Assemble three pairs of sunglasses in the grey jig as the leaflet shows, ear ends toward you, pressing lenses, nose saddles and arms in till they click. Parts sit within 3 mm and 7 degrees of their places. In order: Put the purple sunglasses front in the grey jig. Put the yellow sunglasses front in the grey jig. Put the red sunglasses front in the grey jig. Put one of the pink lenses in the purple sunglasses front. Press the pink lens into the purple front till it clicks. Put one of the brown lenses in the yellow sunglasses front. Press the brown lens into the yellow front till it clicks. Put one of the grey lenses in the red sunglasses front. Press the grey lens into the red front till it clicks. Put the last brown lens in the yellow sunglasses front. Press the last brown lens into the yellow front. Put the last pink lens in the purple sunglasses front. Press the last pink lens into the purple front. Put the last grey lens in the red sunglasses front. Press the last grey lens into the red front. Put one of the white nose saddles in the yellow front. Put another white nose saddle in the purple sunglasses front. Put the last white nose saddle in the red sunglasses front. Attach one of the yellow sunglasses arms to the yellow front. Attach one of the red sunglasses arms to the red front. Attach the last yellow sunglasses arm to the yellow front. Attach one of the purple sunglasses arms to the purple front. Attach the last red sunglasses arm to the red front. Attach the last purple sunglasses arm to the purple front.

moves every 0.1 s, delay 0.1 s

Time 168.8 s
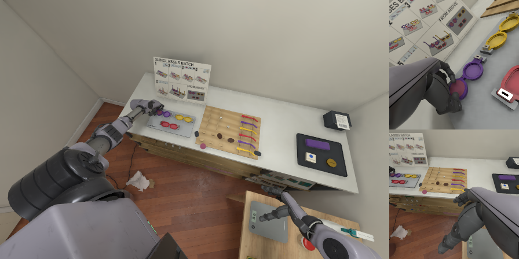C565 R569645242443582496544534583096t515488623i526605624m505606625r484606622l460602603e564639158 L431720391500600500442500419011t515473609i522436610m505457574r489460566l473462560e409631303 E546565

Lt500500499i500502499m500500499r500500499l500500499
Lt500499500i500501500m500499500r500500501l500501500
Lt500499500i500502499r500500499l500500499
L500501500i500499500m500500501r500500501l500500501
L501504500t500498500
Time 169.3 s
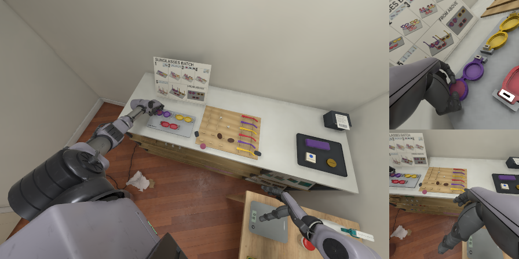C565 R569645242443582496544534583096t515488623i526605624m505606625r484606622l460602603e564639158 L431720392500600500442500419010t515472608i522438609m505456574r489460566l473463559e410631303 E546565

L501506500
L500507500
L500509499i500499501
L500511498t500500501
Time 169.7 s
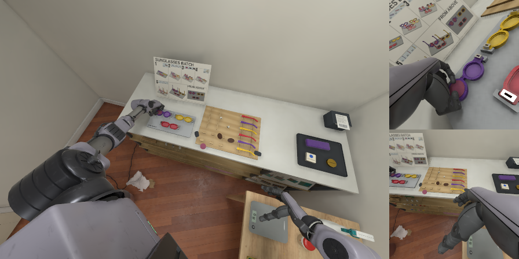C565 R569645242443582496544534583096t515488623i526605624m505606625r484606622l460602603e564639158 L431721393500600501442501419009t516471607i522438608m505457574r489460566l473462560e412631304 E546565

L500511497t500499501i500499501m500500498r500500498l500500498
Lm500500497r500500497
L501508496l500500498
L501503496m500500498r500500498l500499498
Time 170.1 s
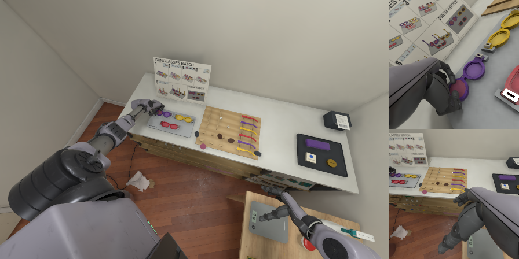C565 R568645242443582496544534583096t515488623i526605624m505606625r484606622l460602603e564639157 L431722393500600501442501419008t517471606i522439607m505457572r489460564l473462558e413631305 E546565

L501500496
Li500499502m500500499
L500501498t499501502i500499502m500500503r500500503l500501503
Li500498502
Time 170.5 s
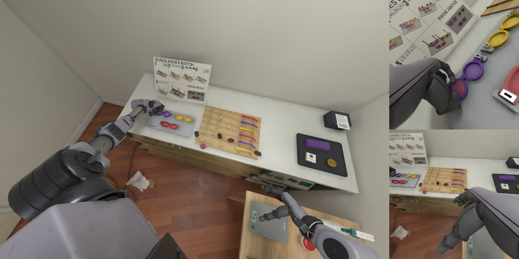C565 R569645242443582496544534583096t515488623i526605624m505606625r484606622l460602603e564639158 L431721392500600500442500419008t516470607i522438608m505457571r489460563l473462557e412631304 E546565

hold
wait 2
L500500500i500498502
Lt499502502i500497502
hold
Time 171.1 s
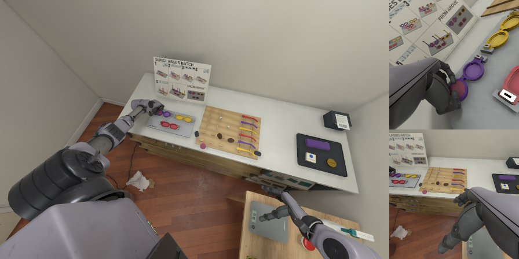C565 R569645242443582496544534583096t515488623i526605624m505606625r484606622l460602603e564639158 L431721392500600500442500419008t516470608i522438610m505457574r489460566l473463560e411631304 E546565

hold
hold
L500493499t499503500i500497500
L500482499t499507501i500493500
L504466498500502499500t500509500i501493499
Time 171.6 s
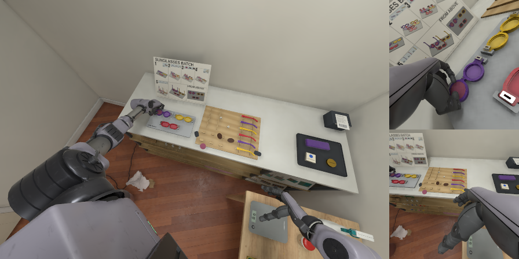C565 R569645242443582496544534583096t515488623i526605624m505606625r484606622l460602603e564639158 L431719392500600500442500419012t515472609i523435610m505457574r489460566l473463560e410631303 E546565

L514454494500505497500t501506500
L530457487500507496500t501503499
L545469480499507495500
L556484474499507495500t500500499
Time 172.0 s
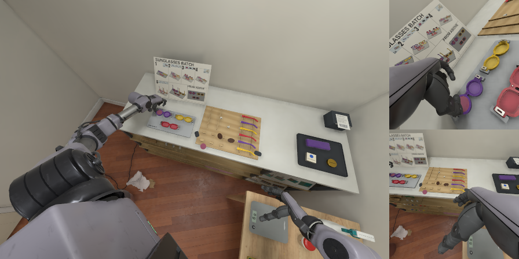C565 R569645242443582496544534583096t515488623i526605624m505606625r484606622l460602603e564639158 L440701388504600501436503423022t515479609i523428610m505457574r489460566l473463560e396625300 E546565

L560494472499507495500
L563499472499507495500
L563500473500507496500
L563500473500507496500
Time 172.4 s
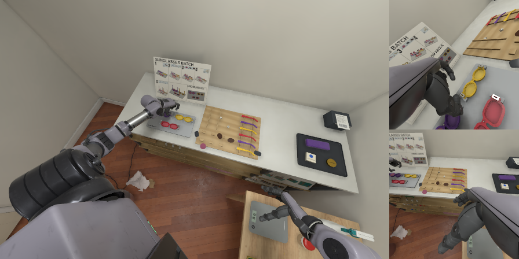C565 R569645242443582496544534583096t515488623i526605624m505606625r484606622l460602603e564639158 L467699377510599499429507430022t515479608i523428610m505457574r489460566l473463560e401632294 E546565

L562501472499507496500
L562500472500507496500
L562500473500507495500
L561500473499507495500
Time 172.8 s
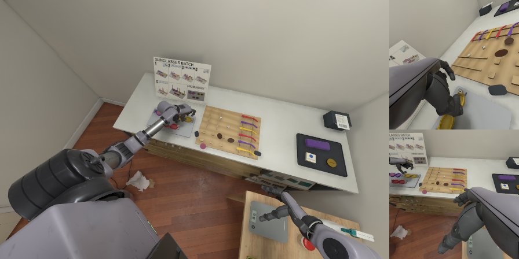C565 R569645242443582496544534583096t515488623i526605624m505606625r484606622l460602603e564639158 L494699365516599498423511438022t515479608i523428610m505457574r489460566l473463560e419644286 E546565

L561500473499507496500
L562500473500507496500
L562501473500507496500
L560505473500507496500
